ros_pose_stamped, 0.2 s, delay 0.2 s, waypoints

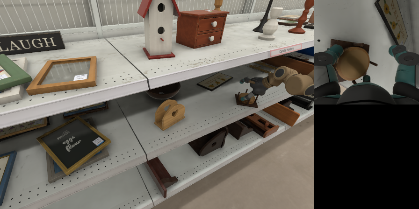R 695 -225 677, 66 0 -75, 38 -86 33, 107, tips 0 -66 120, 54 31 120, -55 32 120. Camera 223 638 1169, 72 -37 -58, -46 -89 0
pose: {position: {x: 0.6954, y: -0.2250, z: 0.6774}, orientation: {x: 0.904, y: 0.246, z: 0.339, w: 0.090}}
gripper: {position: 0.1072}
thumb: {thumb_x: 0.0000, thumb_y: -0.0655, thumb_z: 0.1197}
index: {index_x: 0.0545, index_y: 0.0314, index_z: 0.1202}
middle: {middle_x: -0.0550, middle_y: 0.0318, middle_z: 0.1200}

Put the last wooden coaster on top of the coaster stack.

pose: {position: {x: 0.6954, y: -0.2250, z: 0.6782}, orientation: {x: 0.904, y: 0.246, z: 0.339, w: 0.090}}
gripper: {position: 0.1110}
thumb: {thumb_x: 0.0000, thumb_y: -0.0661, thumb_z: 0.1190}
index: {index_x: 0.0565, index_y: 0.0331, index_z: 0.1198}
middle: {middle_x: -0.0572, middle_y: 0.0327, middle_z: 0.1196}
